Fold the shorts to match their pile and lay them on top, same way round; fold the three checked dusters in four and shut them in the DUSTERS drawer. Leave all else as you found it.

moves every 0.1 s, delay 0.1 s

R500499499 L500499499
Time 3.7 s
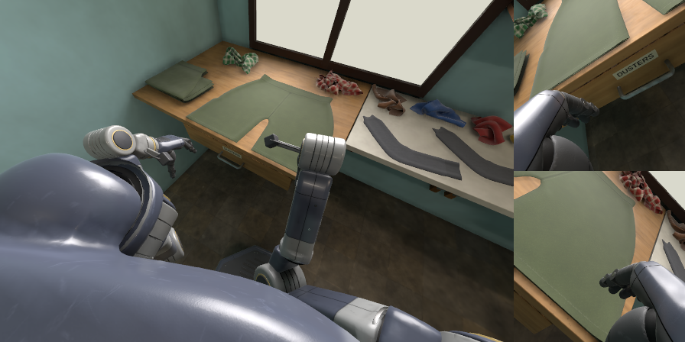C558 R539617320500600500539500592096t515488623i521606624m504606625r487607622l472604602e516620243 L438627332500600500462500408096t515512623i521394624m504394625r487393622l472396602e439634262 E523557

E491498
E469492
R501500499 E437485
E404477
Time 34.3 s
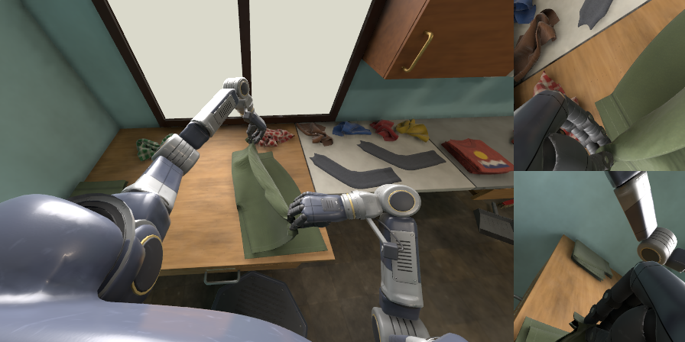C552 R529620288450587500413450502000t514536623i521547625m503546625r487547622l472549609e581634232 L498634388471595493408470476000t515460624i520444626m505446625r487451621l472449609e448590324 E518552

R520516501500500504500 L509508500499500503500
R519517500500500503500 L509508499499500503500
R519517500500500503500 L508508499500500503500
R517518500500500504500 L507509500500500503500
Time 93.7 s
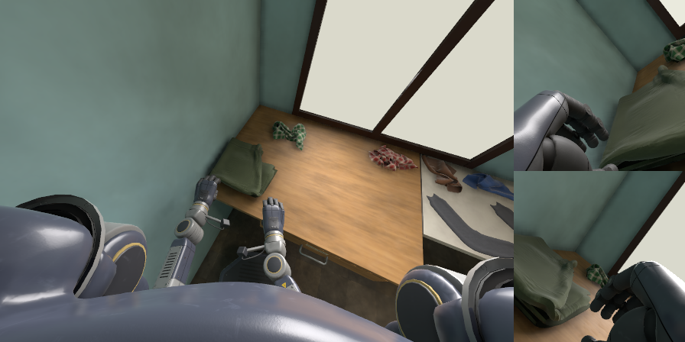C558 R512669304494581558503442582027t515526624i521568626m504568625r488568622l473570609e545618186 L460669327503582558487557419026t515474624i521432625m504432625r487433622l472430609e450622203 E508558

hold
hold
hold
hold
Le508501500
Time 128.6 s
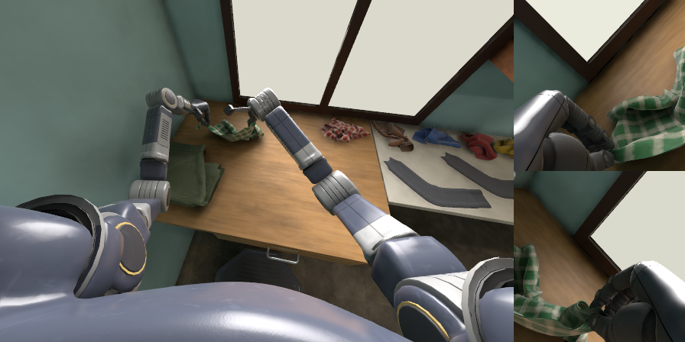C558 R499626381497598517486483597000t517550622i521565624m503560625r487559622l472561609e555607292 L445637392505599512457513411000t516460625i522447626m506450625r487453622l472451609e429616291 E508558

R504499496500503499500 L497481492503498499500
R503499496500502500500 L498486494502499499500
R502499497500501500500 L499493496
hold
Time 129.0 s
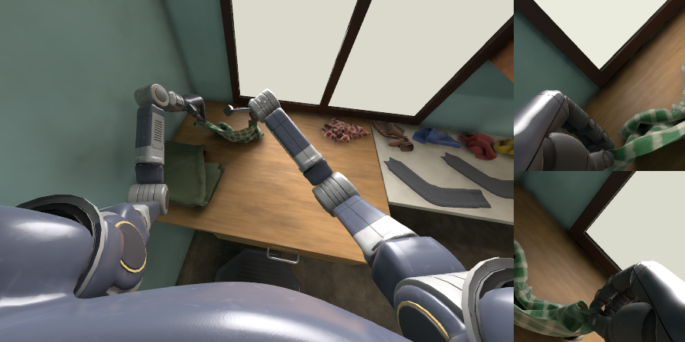C558 R500626380498599517490483598000t517551622i521565624m503560625r487559622l472561609e555608291 L444629389507598516459517410000t516460625i522447626m506450625r487453622l472451609e428617289 E508558

hold
hold
hold
hold
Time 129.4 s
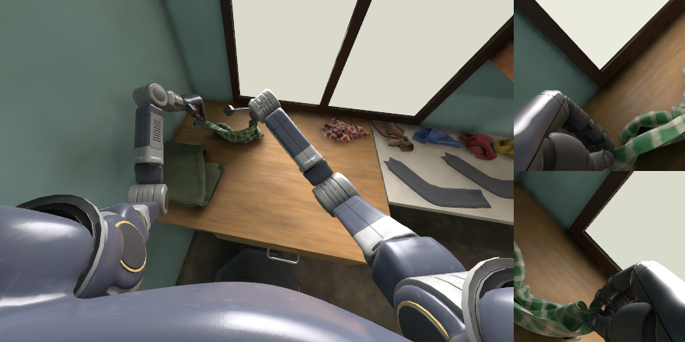C558 R500626379499599517490483598000t517551622i521565624m503560625r487559622l472561609e555608291 L443629389507598516459517410000t516460625i522447626m506450625r487453622l472451609e428617289 E508558

hold
hold
hold
hold
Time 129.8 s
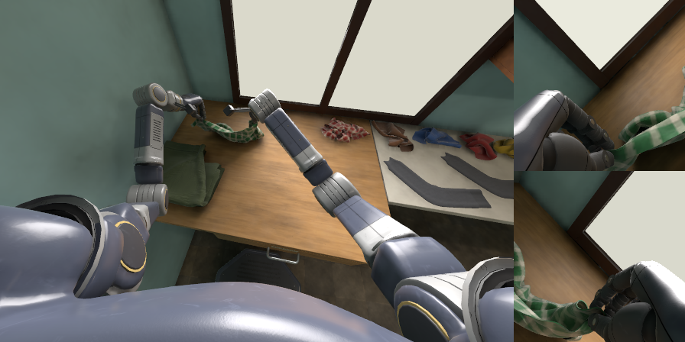C558 R500626379499599517490483598000t517551622i521565624m503560625r487559622l472561609e555608291 L443629389507598516459517410000t516460625i522447626m506450625r487453622l472451609e428617289 E508558

R501496499e500496501 L501496499e498495501
R501490499e500490501 L501490499e498489501
R501483499e500484500 L501483499e500483501
R500478498e500479501 L501477498e500479502
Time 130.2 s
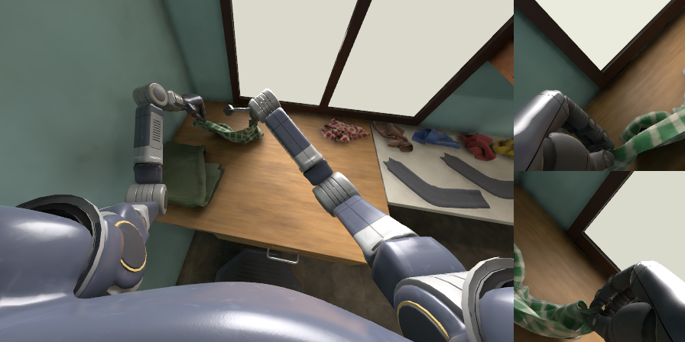C559 R500626379499599517490483598000t517551622i521565624m503560625r487559622l472561609e555608291 L443629389507598516459517410000t516460625i522447626m506450625r487453622l472451609e427617289 E508558

R500474498e499477502 L501473498e500477503
R501475499e499478502 L501474499e500477503
R501478499e500479501 L501478499e500479502
R501480499e500480501 L501480499e500480501
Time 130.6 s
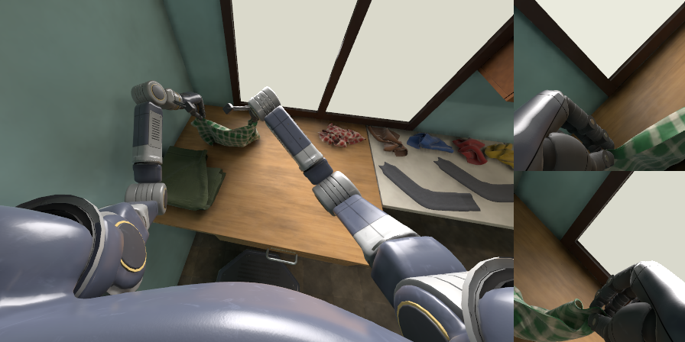C558 R500624380499599517490483598000t517551622i521565624m503560625r487559622l472561609e555608292 L443627389507598516459517410000t516460625i522447626m506450625r487453622l472451609e427617290 E508558

R501481499e500481500 L501481499e500480501
R501481499e500481500 L501481499e500480501
R501481498e500481500 L501481498e500480501
R501479498e500480500 L501479498e501480501
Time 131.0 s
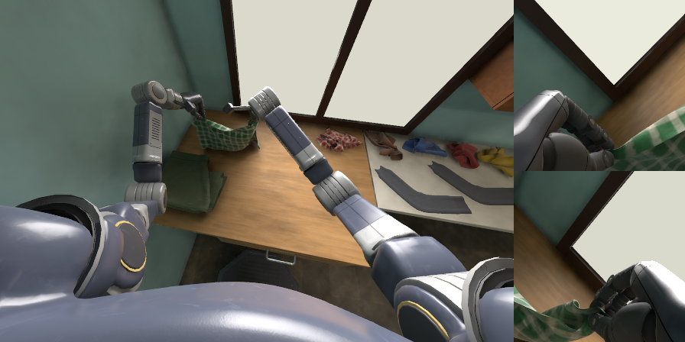C558 R500624380499599517490483598000t517551622i521565624m503560625r487559622l472561609e555608292 L444627389507598516459517410000t516460625i522447626m506450625r487453622l472451609e427616290 E508558

R501479499e500479500 L501479499e501479501
R501480499e500479500 L501480499e500479501
R501480499e500480500 L501480499e500479501
R501483499e500481500 L501482499e501480500
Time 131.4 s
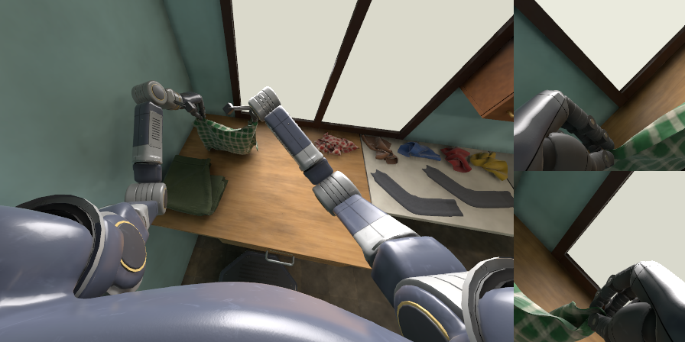C558 R500624379499599517490483598000t517551622i521565624m503560625r487559622l472561609e555608292 L444627389507598516459517410000t516460625i522447626m506450625r487453622l472451609e427617290 E508558

R501488498e500484499 L501487498e501484499
R501495498
hold
hold
